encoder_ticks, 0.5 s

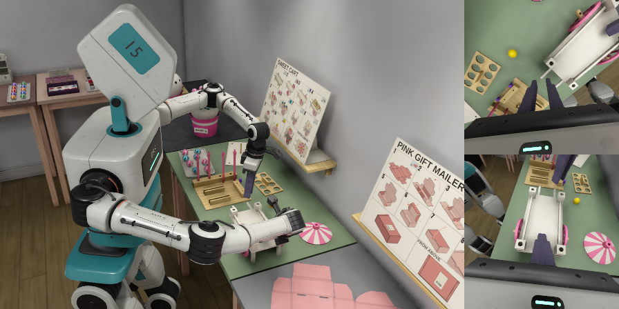R joints 85 16 -104 63 -45 65 -86, 488 34 79, -29 58 -76, 89 46 1, 0. L joints 90 51 -95 106 95 -88 43, 420 237 110, -11 -1 -99, -18 -98 3, 24. Torso joints 367. Base. Camera 481 -1050 1054, -8 85 -52, 99 10 1
3011,2235,862,2760,1537,2788,1065,0,3077,2633,964,3250,3125,1042,2542,24,367,0,0,2048

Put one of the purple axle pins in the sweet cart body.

3008,2232,859,2757,1533,2786,1065,0,3079,2721,947,3150,3176,1010,2587,24,367,0,0,2048
